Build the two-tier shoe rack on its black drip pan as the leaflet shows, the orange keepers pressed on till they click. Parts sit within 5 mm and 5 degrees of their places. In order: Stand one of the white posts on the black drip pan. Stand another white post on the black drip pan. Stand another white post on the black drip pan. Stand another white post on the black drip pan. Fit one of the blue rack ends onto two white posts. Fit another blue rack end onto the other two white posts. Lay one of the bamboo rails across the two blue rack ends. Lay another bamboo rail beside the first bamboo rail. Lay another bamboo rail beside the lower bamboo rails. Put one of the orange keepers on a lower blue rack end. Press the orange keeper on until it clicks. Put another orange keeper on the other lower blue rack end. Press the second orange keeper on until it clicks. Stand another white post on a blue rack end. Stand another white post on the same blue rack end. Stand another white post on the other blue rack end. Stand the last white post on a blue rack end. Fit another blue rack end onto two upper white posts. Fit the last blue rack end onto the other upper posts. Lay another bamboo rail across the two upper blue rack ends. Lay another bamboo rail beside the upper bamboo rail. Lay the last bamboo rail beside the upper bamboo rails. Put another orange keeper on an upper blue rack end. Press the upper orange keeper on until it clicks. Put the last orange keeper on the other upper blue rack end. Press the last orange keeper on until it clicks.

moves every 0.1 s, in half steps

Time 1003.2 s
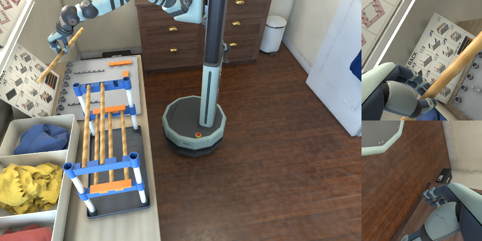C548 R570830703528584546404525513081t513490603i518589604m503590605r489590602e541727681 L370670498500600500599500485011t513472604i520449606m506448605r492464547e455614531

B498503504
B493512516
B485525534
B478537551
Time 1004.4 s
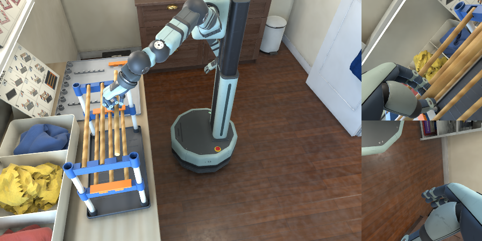C548 R559830675510584553405525479081t513490603i518589604m503590605r489590602e539726645 L442670413500600500598500520011t513472604i520449606m506448605r492464547e509613475

Lt503486496r499499500
hold
hold
hold
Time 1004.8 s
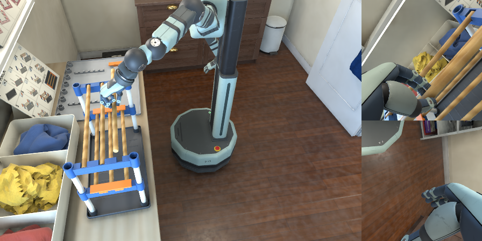C548 R558830676511584553405525480081t513490603i518589604m503590605r489590602e538727645 L440670415500600500598500519011t513472605i520449606m506449605r491464547e508614475

hold
hold
hold
hold
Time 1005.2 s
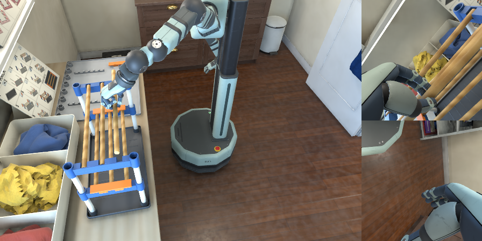C548 R558830675511584553405525480081t513490603i518589604m503590605r489590602e538727645 L441670415500600500598500519011t513472605i520449606m506449605r491463547e508614475

hold
L502510501
L503522500
L503524503498500499500
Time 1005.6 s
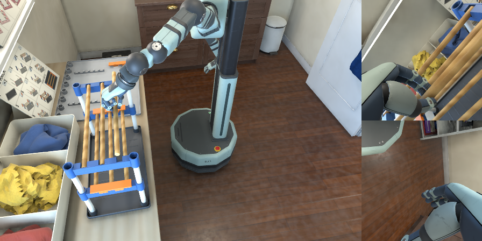C548 R558830675511584553405525480081t513490603i518589604m503590605r489590602e538727645 L441673414500600500598500519011t513472605i520449606m506449605r491463547e508615474

L502520504
hold
L502502504
hold
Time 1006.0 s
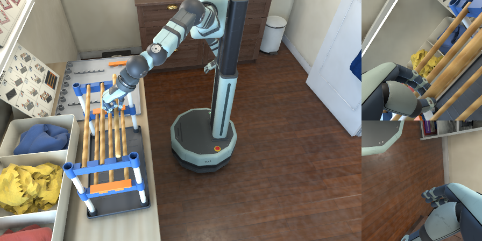C548 R558830675511584553405525480081t513490603i518589604m503590605r489590602e538727645 L441676415501600499598499520011t513472605i520449606m506449605r491463547e508615474

hold
L502504504503500500500
L501510506506500499500
L502518504507500501500
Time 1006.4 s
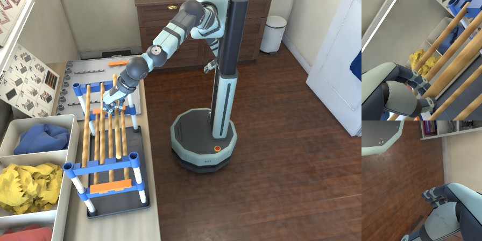C548 R558830675511584553405525480081t513490603i518589604m503590605r489590602e538727645 L441677415501600501598499519011t513472605i520449606m506449605r491463547e508616474

L502522501
L503518497504500501500
L503512497
L503508497500500500500
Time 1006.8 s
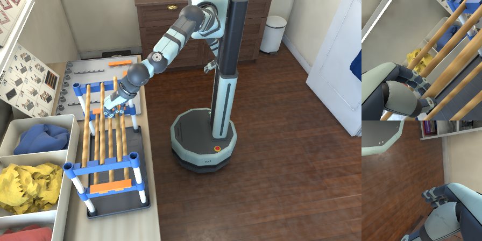C548 R558830675511584553405525480081t513490603i518589604m503590605r489590602e538727645 L441681414501600505598499519011t513472605i520449606m506449605r491463547e508619472

L503506500497500500500
L503508503494500501500
L502510504493500499500
L501508506493500499500
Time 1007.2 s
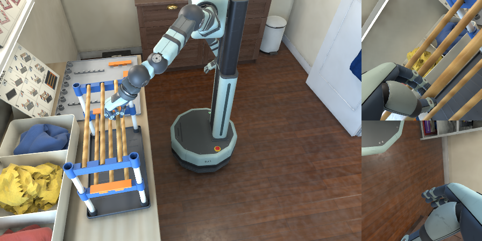C548 R558830675511584553405525480081t513490603i518589604m503590605r489590602e538727645 L441684414501600501598499519011t513472605i520449606m506449605r491463547e507619472

L499508507496500499500
hold
L502500504498500499500
Lt501486495i499507498
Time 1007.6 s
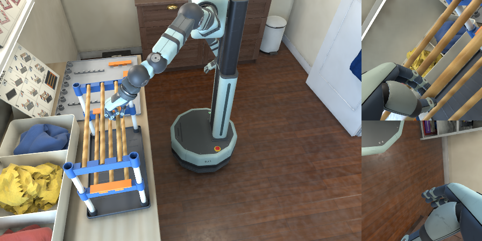C548 R558830675511584553405525480081t513490603i518589604m503590605r489590602e538727645 L441684415501600499598499519011t513472605i520449606m506449605r491463547e507618473

hold
Lt501490497i499505499m499504499
L502498501t500497499i499502499m500502499
L502496501t500501500i500500499m500500499
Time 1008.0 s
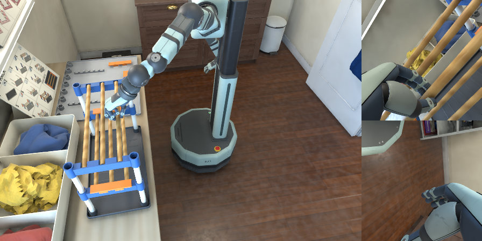C548 R558830675511584553405525480081t513490603i518589604m503590605r489590602e538727645 L441684415502600499598499519013t513473605i520448606m506448606r491463547e507618473

L502494501
L500490503t500501500i500499500m500499500
L502476504i500499500m500499500
L503464505t500503500i500497500m500497500
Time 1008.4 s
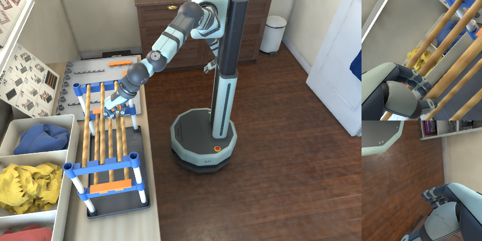C548 R558830675511584553405525480081t513490603i518589604m503590605r489590602e538727645 L441682415502600499598499519015t513475605i520447605m506447605r491463547e507617473

L510460513500498500500t500506500i500494500m500494500r500501502
L519466524500496500500t500508500i500491500m500491500r501502505
L537480543500490500500t500510500i499490500m500490500r501502505
L553498565500484500500t500510500i499490500m500490500r500501505e522426558
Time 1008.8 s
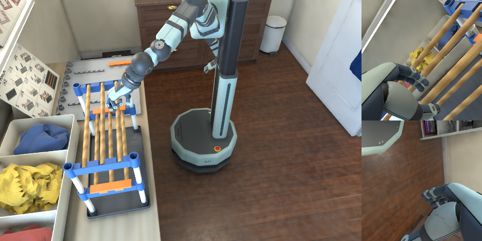C548 R558830675511584553405525480081t513490603i518589604m503590605r489590602e538727645 L444676419502600499597499523032t513483605i520438605m506438605r492465551e510609478

L560526575500478500500r500501504e501430568
L555554574500476500500e474450566
L544580565500478500500m499499500r500500502e448478550
L537596556500478500500e432502535
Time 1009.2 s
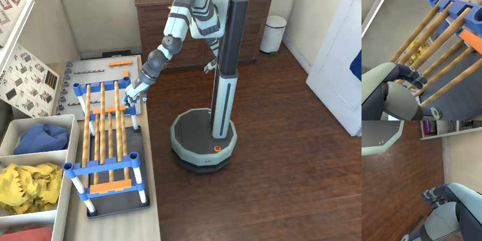C548 R558830676511584553405525480081t513490603i518589604m503590605r489590602e539726645 L455686434501600499592499538045t513489605i520432605m506432605r492466555e506598491

L532600552502478501500e442514517
L532598552502480501500
L533598554500480500500
L535598555500480500500
